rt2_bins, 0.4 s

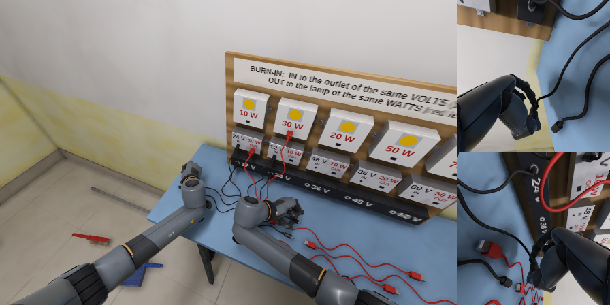R 460 -221 55, -29 -64 -71, 79 -58 20, 2, tips 17 32 108, 25 56 110, 6 44 65, -13 42 58. L 644 196 50, 34 61 -71, -93 30 -19, 2, tips 17 -33 108, 25 -58 109, 6 -45 66, -13 -42 59. Base. Camera 134 0 725, 69 2 -72, 3 -100 0

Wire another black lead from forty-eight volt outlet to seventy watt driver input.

0 90 135 180 128 129 136 255 128 130 127 127 126 127 128 128 127 128 128 127 67 96 159 127 128 85 255 128 125 127 128 130 127 128 128 126 128 127 127 128 128 128
